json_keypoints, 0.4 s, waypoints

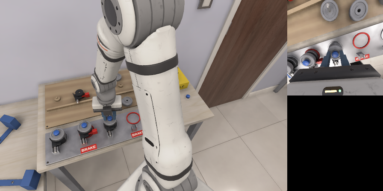R 406 -82 951, 0 0 -100, -65 -76 0, 30. Base. Camera 50 155 1594, 39 -52 -76, -74 -66 6
{"arm": {"points": [406.5, -82.1, 1070.9, 422.5, -63.1, 950.9, 390.0, -100.7, 950.9]}, "base": [0.0, 0.0, 0.000]}

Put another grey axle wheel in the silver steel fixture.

{"arm": {"points": [406.5, -82.0, 1080.4, 435.1, -48.6, 960.4, 377.7, -115.1, 960.4]}}
